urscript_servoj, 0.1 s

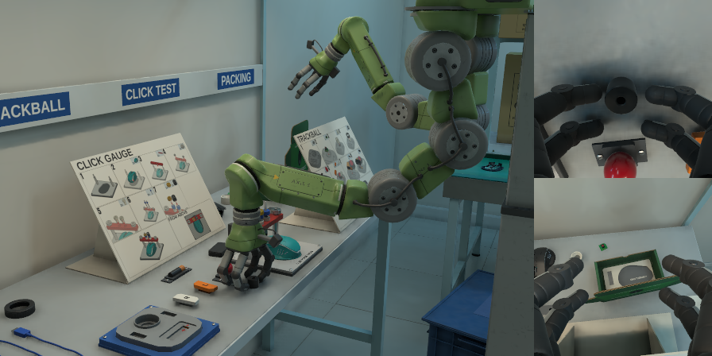R joints 22 -2 80 65 56 -127 125, 603 -351 365, 67 -6 -74, -9 -100 0, 74, tips 18 -45 146, 18 45 147, -18 45 147, -18 -45 147. L joints 21 -19 53 68 46 -128 -75, 434 329 1, 0 0 -100, 18 98 0, 36, tips 19 26 131, 18 -26 130, -18 -26 130, -18 25 131. Torso joints 716. Base. Camera -142 1380 562, 43 -86 -25, -89 -45 1
servoj([0.3766, -0.0423, 1.3992, 1.1283, 0.9792, -2.2080, 2.1733]) # right
rq_move(105) # right
set_thumb([0.018, -0.045, 0.146]) # right
set_index([0.018, 0.045, 0.147]) # right
set_middle([-0.018, 0.045, 0.147]) # right
set_ring([-0.018, -0.045, 0.147]) # right
servoj([0.3579, -0.3247, 0.9174, 1.1942, 0.8030, -2.2385, -1.3065]) # left
rq_move(183) # left
set_thumb([0.019, 0.026, 0.131]) # left
set_index([0.018, -0.026, 0.130]) # left
set_middle([-0.018, -0.026, 0.130]) # left
set_ring([-0.018, 0.025, 0.131]) # left
set_torso([0.716])
set_base([0.000, 0.000, 0.0000])

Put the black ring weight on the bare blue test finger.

rq_move(104) # right
servoj([0.3574, -0.3261, 0.9177, 1.1961, 0.8022, -2.2379, -1.3067]) # left
rq_move(196) # left
set_thumb([0.019, 0.021, 0.131]) # left
set_index([0.018, -0.022, 0.130]) # left
set_middle([-0.018, -0.022, 0.130]) # left
set_ring([-0.018, 0.021, 0.131]) # left
set_base([0.000, 0.000, -0.0002])
